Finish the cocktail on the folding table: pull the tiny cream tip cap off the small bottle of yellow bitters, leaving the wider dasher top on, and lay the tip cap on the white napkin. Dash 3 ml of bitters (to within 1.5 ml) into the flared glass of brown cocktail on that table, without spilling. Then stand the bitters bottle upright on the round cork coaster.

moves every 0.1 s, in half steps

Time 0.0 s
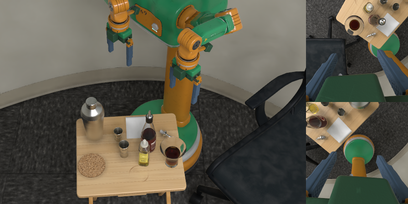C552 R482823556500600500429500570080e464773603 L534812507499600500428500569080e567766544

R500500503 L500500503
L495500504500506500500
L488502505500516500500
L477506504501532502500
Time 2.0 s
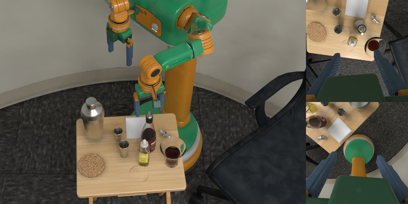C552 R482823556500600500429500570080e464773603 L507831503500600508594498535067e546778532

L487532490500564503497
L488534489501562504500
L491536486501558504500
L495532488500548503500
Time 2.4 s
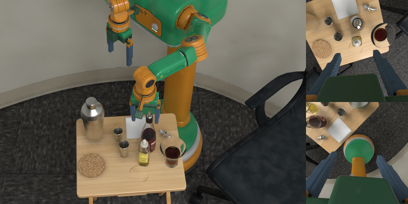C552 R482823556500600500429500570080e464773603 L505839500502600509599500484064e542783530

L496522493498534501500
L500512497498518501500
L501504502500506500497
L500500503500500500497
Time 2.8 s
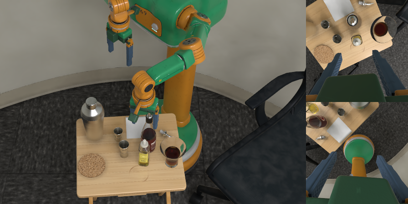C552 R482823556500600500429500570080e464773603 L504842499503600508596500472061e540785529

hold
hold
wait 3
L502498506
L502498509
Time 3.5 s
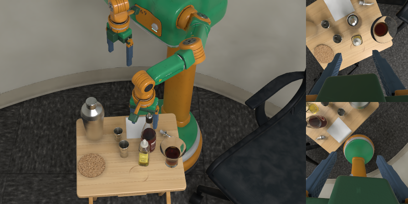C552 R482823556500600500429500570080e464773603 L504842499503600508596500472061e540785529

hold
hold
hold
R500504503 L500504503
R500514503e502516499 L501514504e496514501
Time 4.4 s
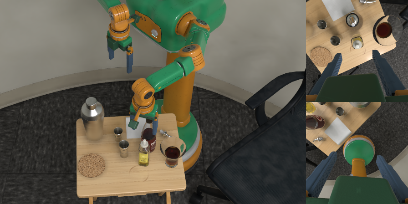C552 R482832556500600500429500570080e463781602 L504851499503600508596500472061e541792529

R498540504e502540499 L501538504e497542500
R501538504e502542499 L503538503e497542500
R501540504e500544497 L503540503e497542500
R500540503e500542497 L500540503e497542500
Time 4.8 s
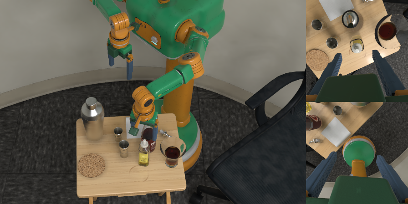C552 R482843556500600500429500570080e463790603 L505861499503600508596500472061e541801529

R500536503e502538499 L500536503e496540501
R500534503e502538499 L501532504e496538501
R500528503e504538499 L501526504e496536501
R501516504e507526499 L500516503e494526502
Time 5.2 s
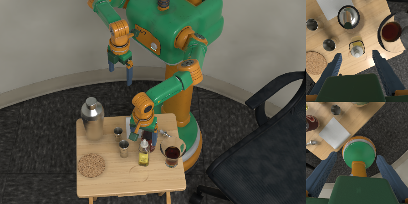C552 R482849556500600500429500570080e463798603 L504868499502600508596500472061e541809529

R501504504 L500504503
hold
hold
hold
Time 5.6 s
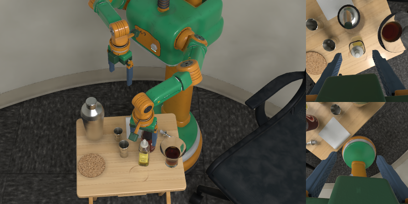C552 R482849556500600500429500570080e464799603 L504868499503600508596500472061e540810529

L501516504
L504536505
L504554505
L504564505
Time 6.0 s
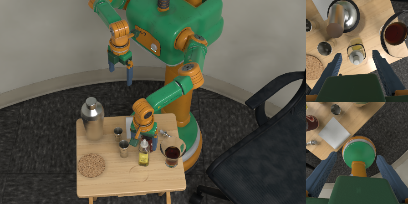C552 R482849556500600500429500570080e464799603 L505877499503600508596500472061e542813528

L502558506
L501548507500500500497
L501536504
L501524504
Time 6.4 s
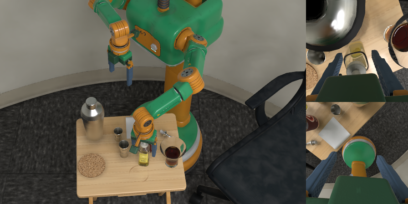C552 R482849556500600500429500570080e464799603 L505887500503600509596499472058e542817527

L501510504
hold
hold
L500498503498500501460
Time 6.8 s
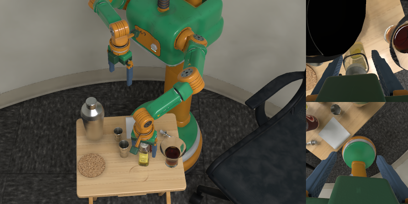C552 R482849556500600500429500570080e464799603 L505888500503600508596499472058e542817527

L500500503498500501460
L500500503500500500460
L501500502500500500460
hold
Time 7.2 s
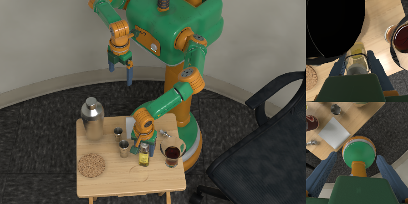C552 R482849556500600500429500570080e464799603 L505888500502600508596500472040e543817527

hold
hold
hold
hold
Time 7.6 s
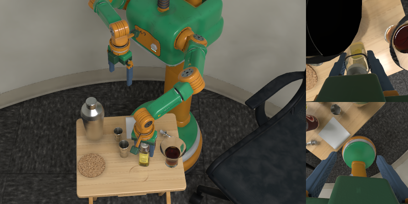C552 R482849556500600500429500570080e464799603 L505888500502600508596500472040e543817527

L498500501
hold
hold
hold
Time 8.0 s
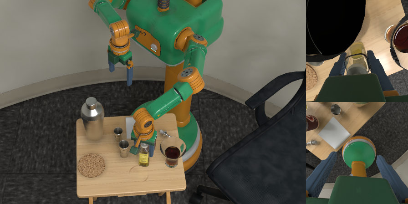C552 R482849556500600500429500570080e464799603 L505888500503600508596500472040e542817527

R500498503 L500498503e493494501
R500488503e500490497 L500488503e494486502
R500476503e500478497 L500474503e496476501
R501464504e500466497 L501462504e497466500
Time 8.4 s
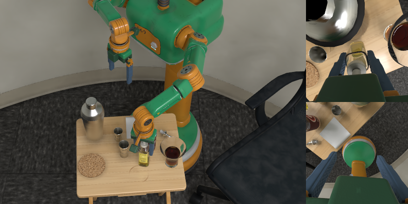C552 R482845556500600500429500570080e464797603 L505884500502600508596500472041e542813527

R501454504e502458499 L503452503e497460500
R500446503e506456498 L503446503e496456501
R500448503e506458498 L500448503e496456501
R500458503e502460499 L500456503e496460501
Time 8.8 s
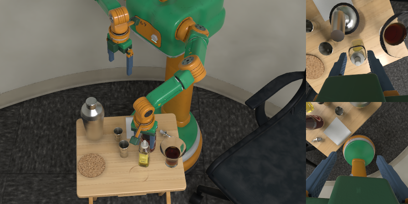C552 R482834556500600500429500570080e465787603 L505873500502600508596500472041e542803527

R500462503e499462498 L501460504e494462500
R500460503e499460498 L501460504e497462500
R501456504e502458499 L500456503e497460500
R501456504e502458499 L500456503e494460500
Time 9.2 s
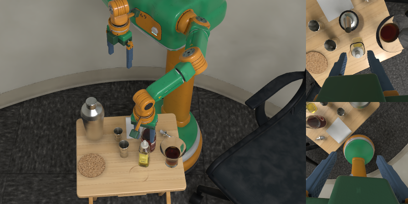C552 R482825556500600500429500570080e465777603 L505864500502600508596500472041e542794527

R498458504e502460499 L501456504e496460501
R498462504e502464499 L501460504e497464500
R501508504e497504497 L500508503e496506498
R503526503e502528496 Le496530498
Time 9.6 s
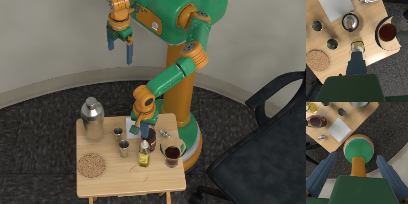C552 R482821556500600500429500570080e464772603 L505860500502600508596500472000e542788527

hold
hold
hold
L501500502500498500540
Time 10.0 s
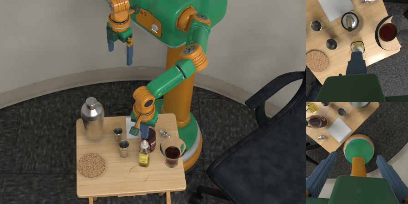C552 R482822556500600500429500570080e465774603 L505861500502600508596500472000e542790527

L503502497498496501540
L502500499498498501540
L501498502500500500540
L500498503500500500522
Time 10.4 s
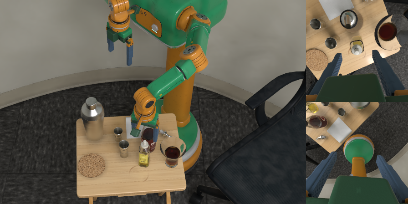C552 R482822556500600500429500570080e465774603 L505862499502600508596500473062e542791527

hold
hold
L501500504
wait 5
L501498504
hold
hold
hold
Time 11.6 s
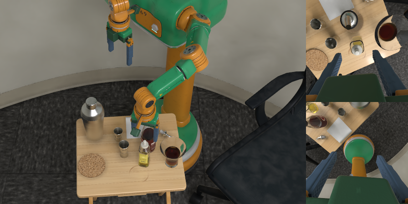C552 R482822556500600500429500570080e465774603 L505862499502600508596500474062e542791527

R498508504e502510499 L501506504e496510501
R498522504e502524499 L501520504e496524501
R501536504e500538497 L500536503e496538501
R501548504e497544497 L501546502e496546498
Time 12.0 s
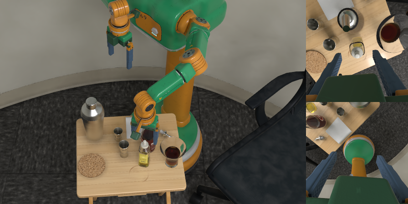C552 R482829556500600500429500570080e465778603 L505868499502600508596500474062e542795527

R500552503e497546497 L501550502e496548498
R500546503e499544498 L500544503e497544500
R501540504e500542497 L501540504e497542500
R501534504e503540497 L501534504e497540500
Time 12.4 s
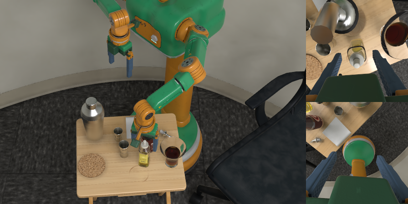C552 R482839556500600500429500570080e464788603 L505878499502600508596500474062e542805527

R500538503e503542497 L501536504e497542500
R500542503e500544497 L500540503e497544500
R500538503e502542499 L500538503e497542500
R501528504e506538498 L500528503e498538501
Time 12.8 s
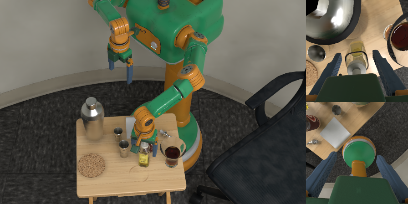C552 R482847556500600500429500570080e464797603 L505886499502600508596500474062e542813527

R501514504e507524499 L501512504e498524501
L503502503
hold
hold
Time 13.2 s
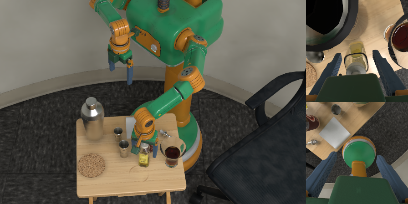C552 R482848556500600500429500570080e465799603 L505887499502600508596500474062e542816527

hold
L500510503499500498496
L501518502499500498460
L503512503500500500460
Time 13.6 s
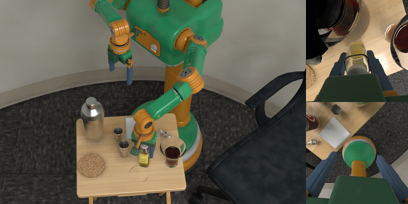C552 R482848556500600500429500570080e465799603 L505889499502600507596500474039e542817527

L503504503500500500460
hold
hold
hold
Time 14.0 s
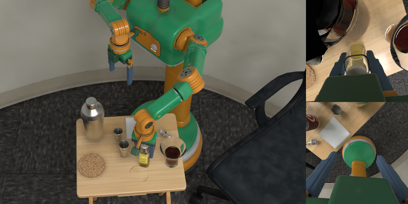C552 R482848556500600500429500570080e465800603 L505889499502600508596500474039e542817527

R500498503 L503500503
R500488503e499490498 L503492503e496488501
R500476503e499476498 L503478503e494474500
R501464504e500466497 L500462503e496464501
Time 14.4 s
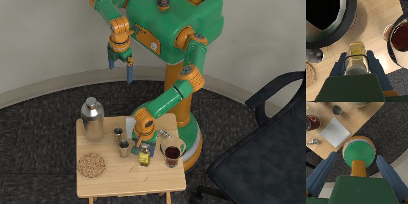C552 R482845556500600500429500570080e465797603 L506887499502600508596500474039e542814527

R500454506e503460497 L500450503e497458500
R500446503e507458496 L501444504e498456501
R500452503e506458498 L501450504e497458500
R500462503e502462499 L500458503e497462500
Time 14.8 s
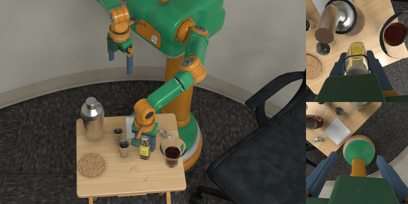C552 R482833556500600500429500570080e466787603 L506875499502600507596500474039e542804527

R500462503e500462497 L500458503e497462500
R501460504e500462497 L500458503e497460500
R500458506e500460497 L501458504e497460500
R500456506e502460499 L501454504e497460500
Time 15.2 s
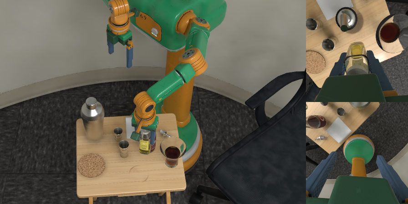C552 R482824556500600500429500570080e465778603 L505866499502600507596500474039e542795527

R500458503e503460497 L500454503e497460500
R500460503e502462496 L500458503e497462500
R500460503e500462497 L501460504e497462500
R501458504e502460499 L501458504e497460500
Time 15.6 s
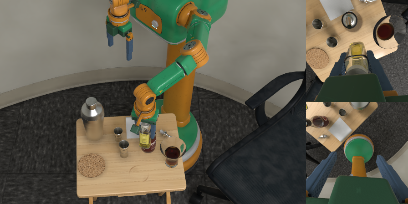C552 R482815556500600500429500570080e465769603 L505856499502600508596500474039e542786527

R500458506e502460499 L501456504e496460501
R500466506e499464498 L501462504e494464500
R501478504e495470497 L500474503e496472498
R500490503e497484497 L500488503e496488498
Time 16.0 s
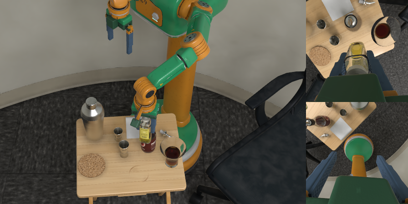C552 R482808556500600500429500570080e465760603 L505850499502600507596500474039e542777527

hold
hold
hold
hold
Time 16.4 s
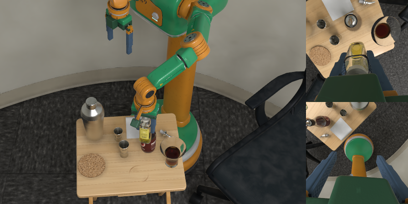C552 R482808556500600500429500570080e465760603 L505850499502600507596500474039e542777527

R506508500494492500500 L515488508500498500500
R509522492486482499497 L533476511500496500500
R515536487476472497500 L557462518503492500500
R521546485466462494496 L576452528504488499500
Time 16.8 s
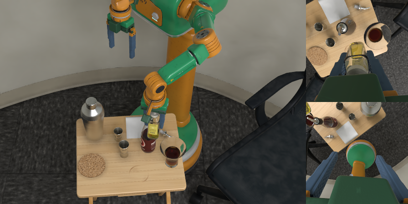C552 R484813553502600490420507560077e460760605 L512845500501600508597501477039e551774528

R524550488461454494500 L586448540504482499500
R526554491458450494497 L587450550507474499500
R527554495458448494500 L571464563512464498500
R527552498458446494496 L552480571516456497500
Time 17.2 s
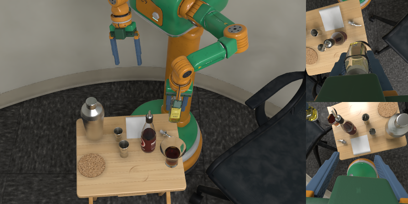C552 R490827550517590460405525516066e447767611 L531835512497599514600503501039e573774533

R528550502458448494500 L526500577517452499500
R531550505458448494497 L502518580517448499500
R533550508456448495500 L482532581518446500500
R532548510456448495500 L465538579517446501500
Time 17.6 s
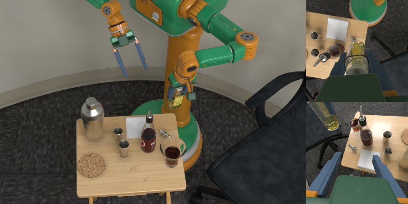C552 R497838551540573444409526468063e437781617 L530840529489597523592501540039e582784536

R534548513458448494500 L455542577515448503500
R535548517458450494500 L450544574515450503500
R532546520459454495500 L452538570515452503500
R532542520463458497500 L458530565514456501500
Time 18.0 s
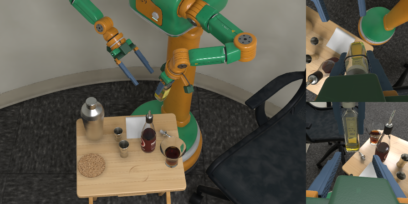C552 R505850554564553444429514431063e434794620 L519850544479594526571497570039e582786536

R525532518473468496500 L470518551511468501500
R519520516483478499500 L483508535507478502500
R511508509e505508493 L493502519504488502500
R504502505497498500500 L499500508
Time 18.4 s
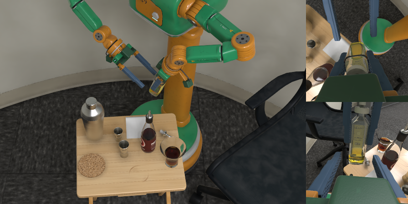C552 R508853556572546448440506421063e436796617 L516852550474593527561494579039e581784535

hold
hold
hold
hold
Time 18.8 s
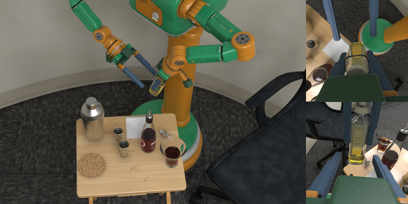C552 R508854556572546448439506421063e436797617 L516852550474593527561494579039e581784535

R500498503
L500500500
R500498503
hold
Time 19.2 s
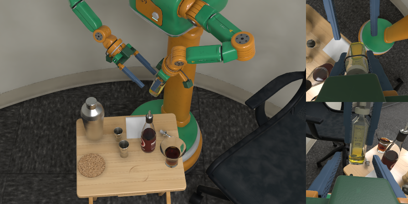C552 R508853556572546448439506421063e436797617 L516852550474593527561494579039e580784535

hold
R512506495
R522512486
R535520476
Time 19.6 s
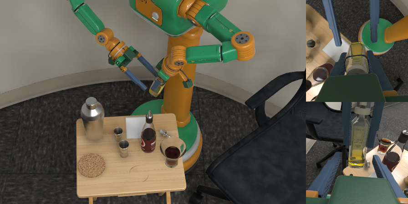C552 R511855554572546448439506421063e437799616 L516852550474593527561494579039e580784535

R541526471
R539524472
R532520479500500500495
R522514486
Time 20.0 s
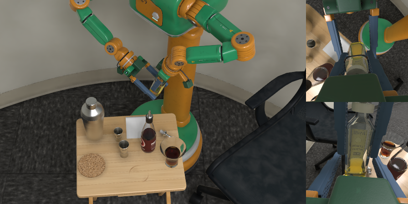C552 R519861547573546449440506420058e444806609 L516852550474593527561494579039e580784535

R513510494
R507504499
hold
R500500503
